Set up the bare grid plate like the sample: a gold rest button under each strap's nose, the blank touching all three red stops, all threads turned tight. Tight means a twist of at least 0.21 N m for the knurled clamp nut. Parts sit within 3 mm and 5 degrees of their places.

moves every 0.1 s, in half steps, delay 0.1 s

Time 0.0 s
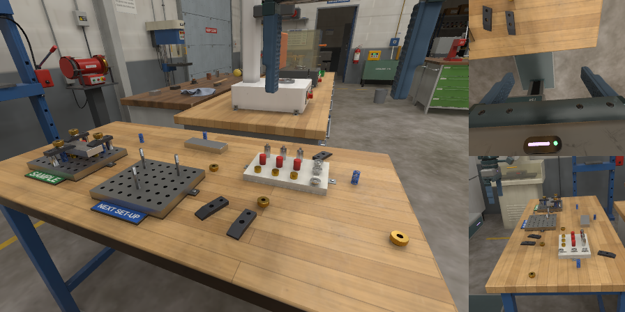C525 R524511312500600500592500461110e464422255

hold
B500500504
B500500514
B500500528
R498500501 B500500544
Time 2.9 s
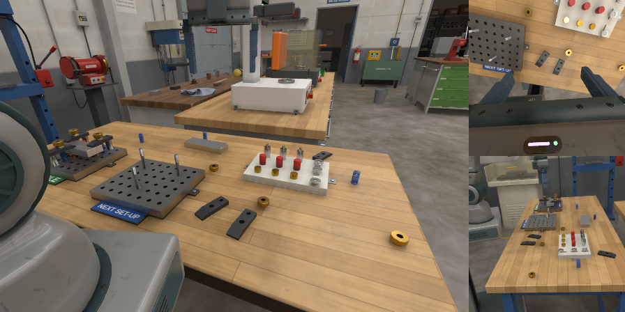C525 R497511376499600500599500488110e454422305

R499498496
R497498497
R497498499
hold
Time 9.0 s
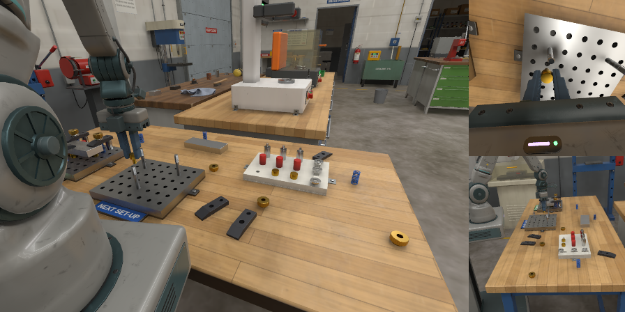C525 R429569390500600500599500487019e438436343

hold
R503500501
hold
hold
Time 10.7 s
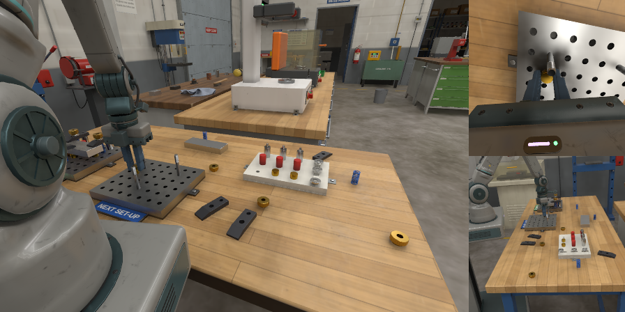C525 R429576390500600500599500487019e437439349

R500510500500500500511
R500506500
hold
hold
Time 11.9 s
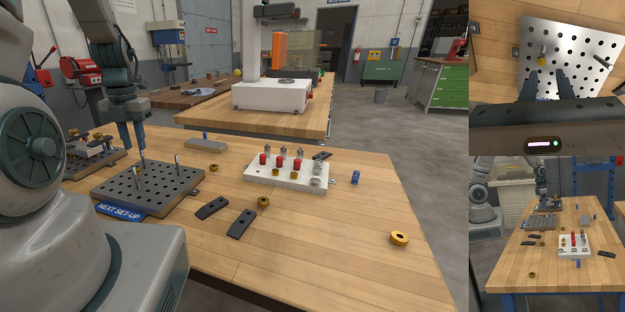C525 R438557389500600500599500487030e444430333

R639490495500504500503
R638498493
R638502493499504498500
R638506493
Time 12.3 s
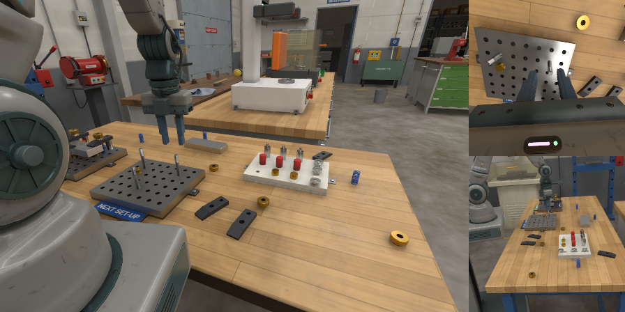C525 R465556388500600500599500485033e454429332

R638510493499504498500
R638514493500504500500
R638516493500506500500
R638522493
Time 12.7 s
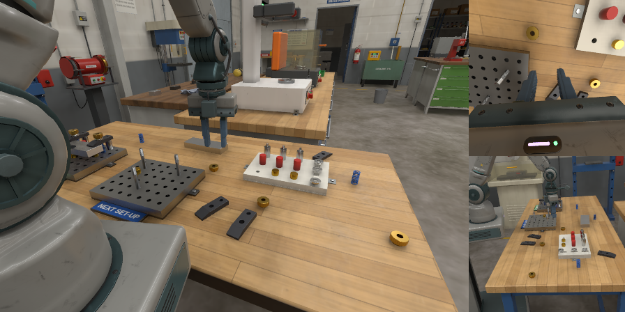C525 R493558387499600500598501482033e467433335

R635528494499504498500
R628538494499504498500
R617546494
R586552495502502499500
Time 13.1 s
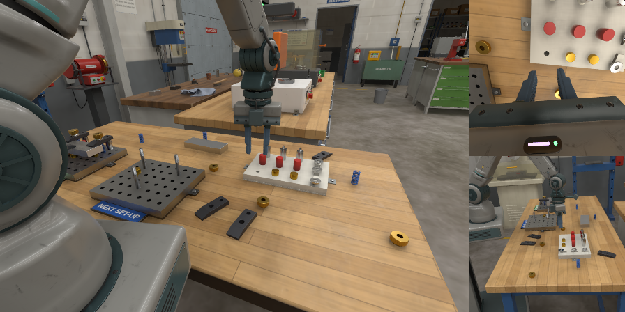C525 R519565386500600499598500480033e481441340

R552548497502502499500
R519530499
R506510500
R500500500
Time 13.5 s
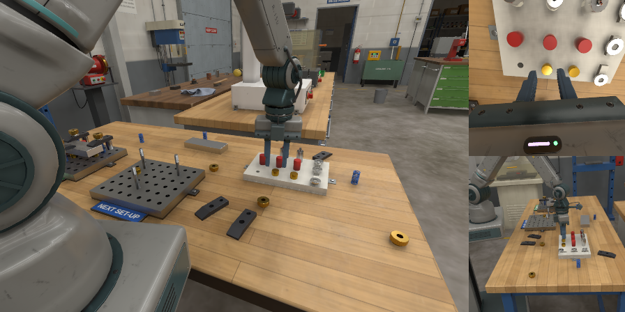C525 R525572385500600500598500479033e487446343

hold
hold
R499512503
R501526502
R501534502
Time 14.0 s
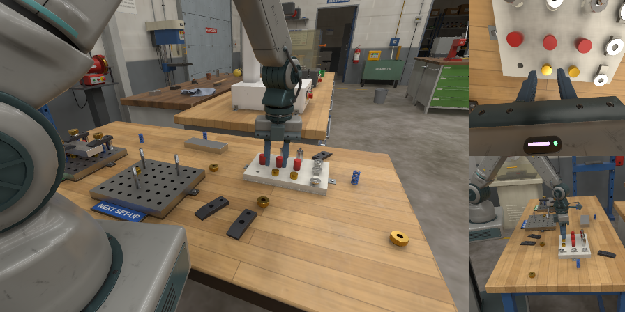C525 R525573386500600500598500479033e488447344

R500532500
R500520500
hold
R500500500
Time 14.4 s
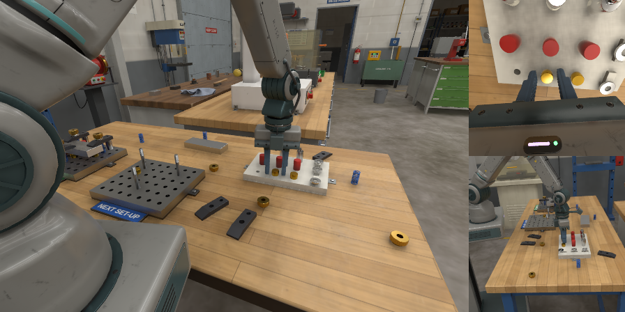C525 R526579386500600500598500479033e490450346

R499498498500500500468
hold
R500500500
hold
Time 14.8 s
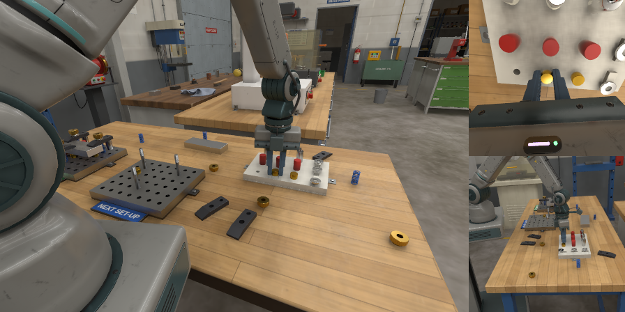C525 R526578386500600500598500479018e489450346

R500498500
R500484500
R500466500
R500444500
R496430500
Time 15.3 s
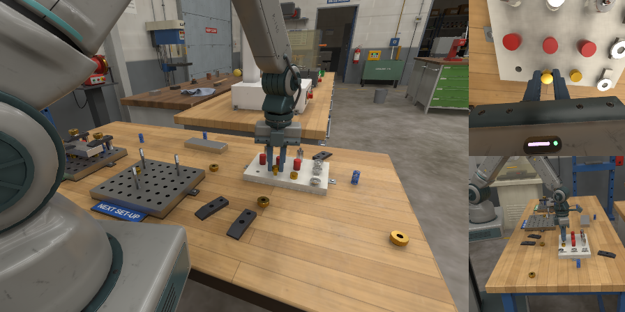C525 R526573386500600500598500479018e487447343

R473420497
R448418494
R423430493
R407446492
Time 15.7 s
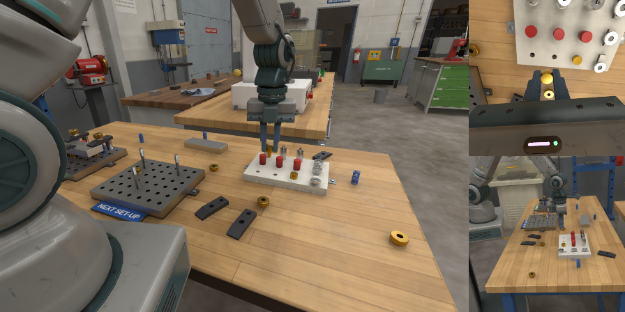C525 R517557385500600500598500479018e477437335

R398462489
R393468489
R391476490
R391482490
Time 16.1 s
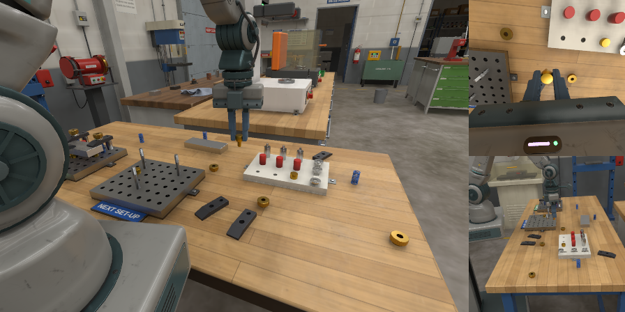C525 R496550383500600500598500479018e465429328

R391488490
R391492490
R389496490
R391504490
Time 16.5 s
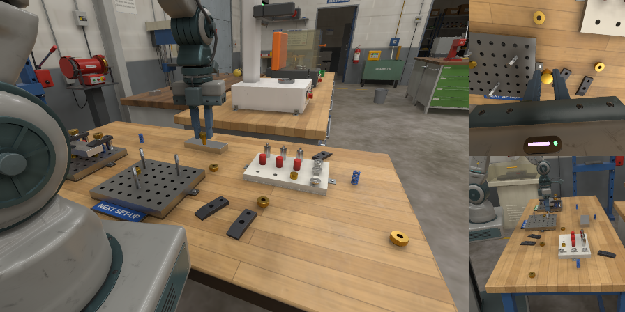C525 R474549380500600500598500479018e456426323

R398520489
R412540493
R445570495
R478590498
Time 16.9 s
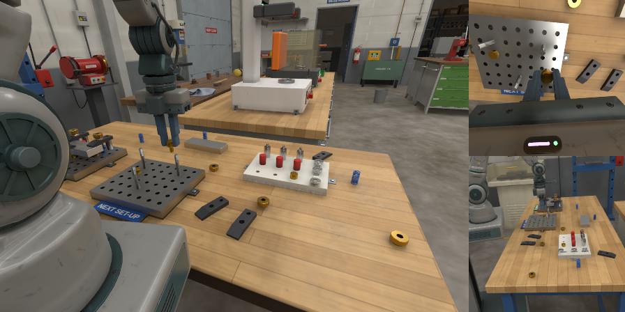C525 R457556379501600500598499479018e451427326

R500588500
R503568501
R502536499
hold
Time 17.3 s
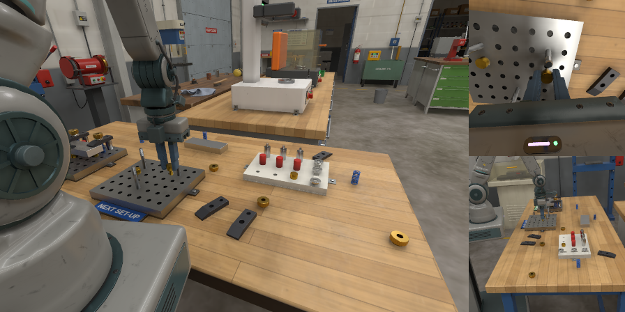C525 R457570378500600500598500479018e453433339

hold
hold
R500500500
R500504500
R498512501
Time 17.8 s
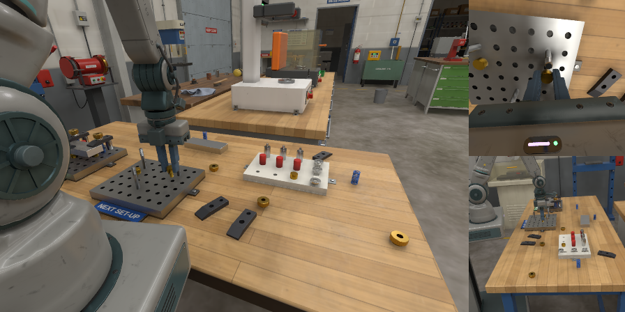C525 R457570378500600500598500479018e453433339

R498516501
R500516500
R500514500
R500512500
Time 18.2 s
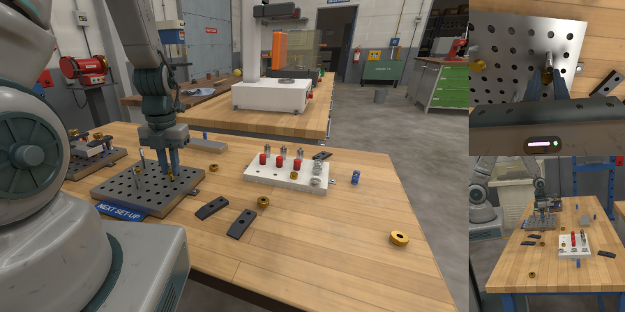C525 R457573378500600500598500479018e453435342

R500510500
R500504500
hold
hold
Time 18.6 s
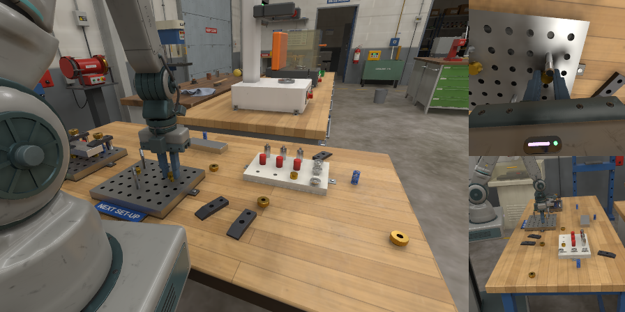C525 R457575378500600500598500479018e453435343

R500506500
R500512500
R500514500
R500510500500500500511
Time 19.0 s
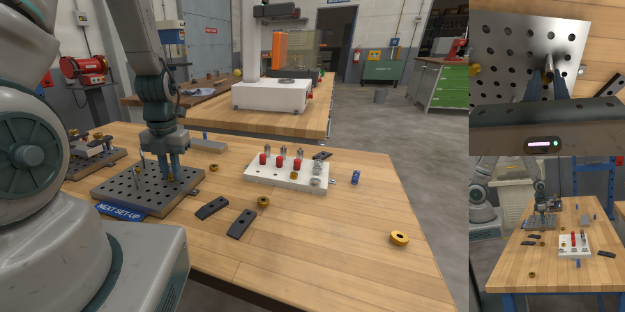C525 R457577378500600500598500479018e453437345

R500506500
hold
hold
R500496500
R500478500
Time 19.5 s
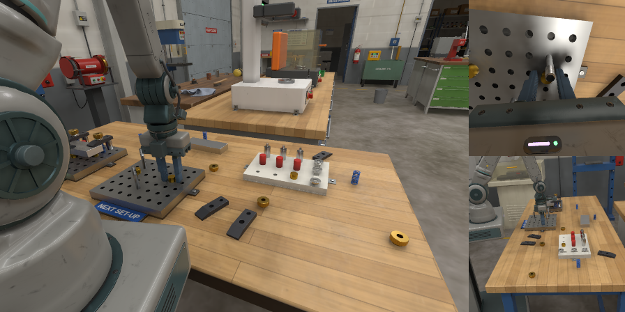C525 R457578378500600500598500479029e453437345

R500456500
R500422500
R508400499
R548410501
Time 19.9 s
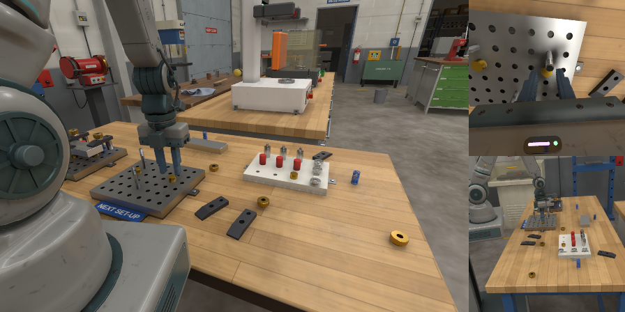C525 R457567379500600500598500479029e452430333

R594440501
R627472503
R636488502500500500503
R636500502
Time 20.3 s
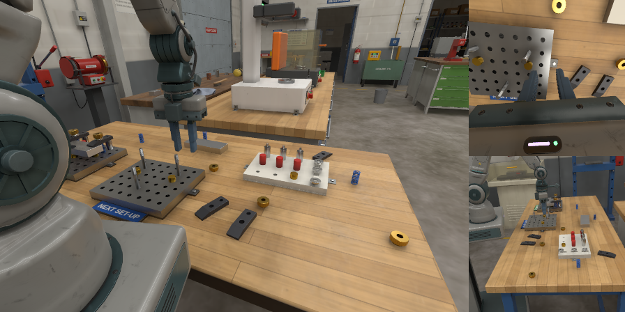C525 R475556379500600500598500479029e459428327

R637506502
R637512502
R637516502
R636522502
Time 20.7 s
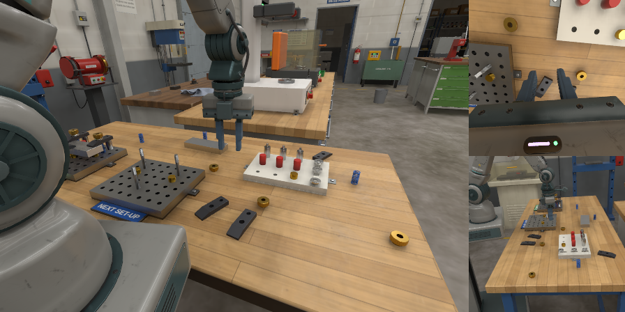C525 R502557380499600500598501479032e472433331

R634528503
R625540502
R612550503
R580554502
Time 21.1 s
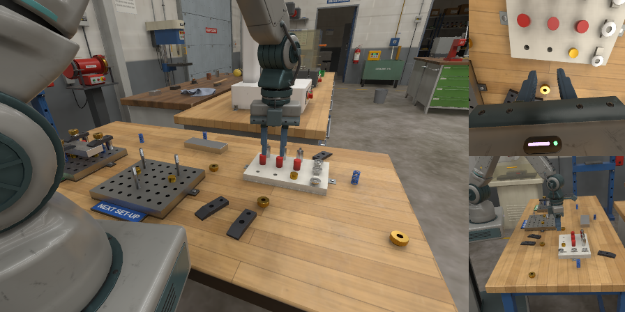C525 R528564380499600500598501479032e488443337

R548550501
R518530502
hold
R501500502
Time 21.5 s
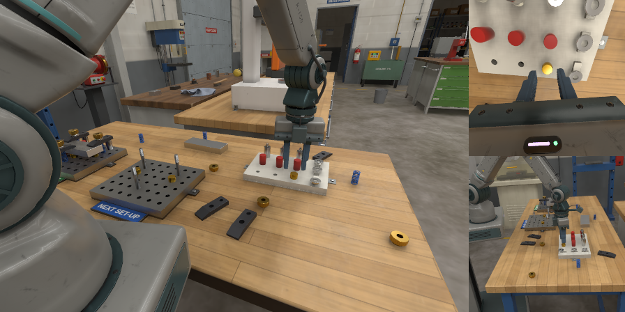C525 R537572381499600500598501479032e494448340

hold
R500500500
R500506500
R500518500
R501530502
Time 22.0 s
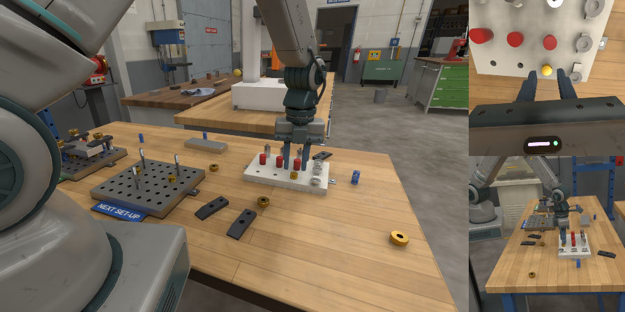C525 R537573381500600500598500479032e494449340

R501534502
R500526500
R500514500
hold
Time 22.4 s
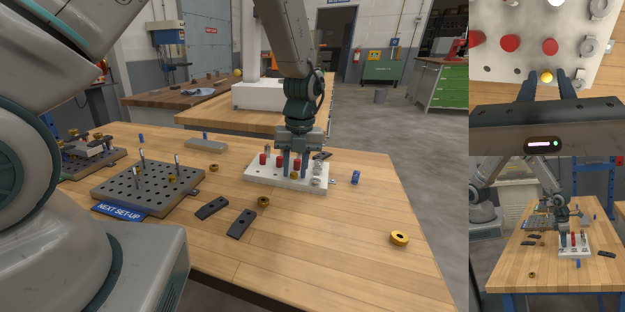C525 R537578381500600500598500479032e496452342

hold
R500498500500500500468
hold
hold
